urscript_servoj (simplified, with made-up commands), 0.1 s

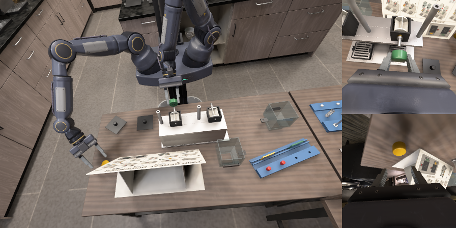R joints 46 54 16 71 27 39 -103, 605 -412 85, 55 45 -71, -64 77 0, 66. L joints -66 46 -13 132 -103 39 -27, 370 -19 167, 71 1 -71, 1 -100 0, 41. Torso joints 572. Base. Camera 896 22 832, -56 -7 -83, 6 99 -13
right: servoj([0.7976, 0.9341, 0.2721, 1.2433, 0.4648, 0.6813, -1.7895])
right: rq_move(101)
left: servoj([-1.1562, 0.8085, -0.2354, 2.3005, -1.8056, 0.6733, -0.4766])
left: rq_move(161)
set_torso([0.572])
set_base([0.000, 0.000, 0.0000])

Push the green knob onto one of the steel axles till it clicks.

left: servoj([-1.1544, 0.8087, -0.2355, 2.3030, -1.8093, 0.6732, -0.4727])
left: rq_move(183)
set_base([0.000, 0.000, 0.0001])
